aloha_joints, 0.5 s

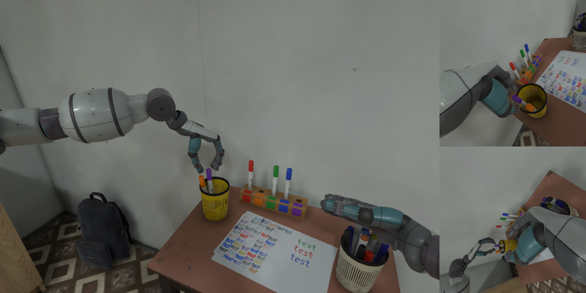R joints 19 30 -3 83 98 -68 40, 640 -245 248, -11 99 0, 81 10 -57, 40, tips 21 28 153, 34 88 155, 9 88 155. L joints 37 36 -40 94 44 -57 14, 693 159 170, -5 -12 -99, -92 38 0, 30, tips 21 -33 153, 34 -83 155, 9 -83 154. Torso joints 560. Base. Camera 182 -328 595, 68 58 -45, 64 -77 -2
[0.650, 0.637, -0.698, 1.644, 0.771, -0.994, 0.250, 0.25, 0.021, -0.033, 0.153, 0.034, -0.083, 0.155, 0.009, -0.083, 0.154, 0.325, 0.528, -0.052, 1.445, 1.706, -1.193, 0.702, 0.34, 0.021, 0.028, 0.153, 0.034, 0.088, 0.155, 0.009, 0.088, 0.155, 0.560, 0.000, 0.000, 0.000]

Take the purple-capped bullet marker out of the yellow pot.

[0.638, 0.627, -0.719, 1.608, 0.766, -0.943, 0.235, 0.26, 0.022, -0.033, 0.153, 0.034, -0.083, 0.155, 0.009, -0.084, 0.155, 0.324, 0.528, -0.052, 1.445, 1.706, -1.193, 0.702, 0.34, 0.021, 0.028, 0.153, 0.034, 0.088, 0.155, 0.009, 0.088, 0.155, 0.561, 0.000, 0.000, 0.000]
